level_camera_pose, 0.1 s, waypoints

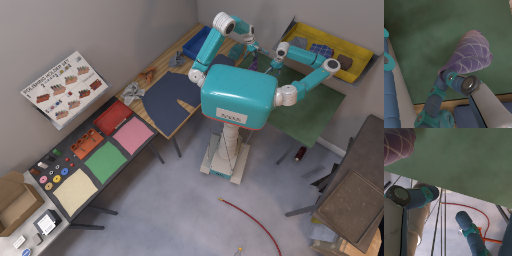R 491 1213 1035, 1 100 0, 40 0 -92, 31, tips 0 -22 123, 96 0 108, 0 22 123, -96 0 109. L 366 1146 1140, 41 91 -9, -26 3 -96, 0, tips 0 1 124, 83 0 119, 0 -6 127, -85 0 117. Base. Camera 2350, -7 89 45, 100 8 0
R623803509501600500540500408031t500500500i500500500m500500500r500500500 L592786535541591491474503404000t500500500i500500500m500500500r500500500 B500500500

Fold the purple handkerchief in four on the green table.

R626804505500600500523500403031r500500501 L592787535542590491474502404000t500483489i501500500m500527483
